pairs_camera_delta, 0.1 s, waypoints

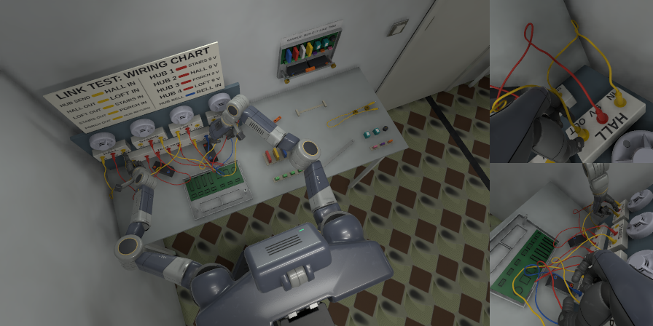R -90 -99 1320, 18 28 94, -94 33 8, 14, tips 17 26 107, 17 67 108, 7 44 74, -10 41 66, -21 39 60. L -534 -24 1376, -52 -78 33, 18 -49 -86, 15, tips 15 -26 124, 15 -68 126, 6 -44 72, -10 -41 63, -22 -40 57. Base. Camera 1474, -3 -36 -93

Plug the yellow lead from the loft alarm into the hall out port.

R: position x=+0 y=+0 z=+0 thumb thumb_x=+1 thumb_y=+0 thumb_z=+0 index index_x=+1 index_y=+1 index_z=+0 middle middle_x=+0 middle_y=+0 middle_z=+0 ring ring_x=+0 ring_y=+0 ring_z=+0 little little_x=+0 little_y=+0 little_z=+0 | L: position x=+0 y=-1 z=+0 rotation rx=+0.5 ry=-0.2 rz=+0.6 grip=+3 thumb thumb_x=+0 thumb_y=+1 thumb_z=+0 index index_x=-1 index_y=-4 index_z=-1 middle middle_x=+0 middle_y=+0 middle_z=+2 ring ring_x=+0 ring_y=+0 ring_z=+2 little little_x=+0 little_y=+0 little_z=+2 | base forward=+0 left=+0 turn_left=+0.0
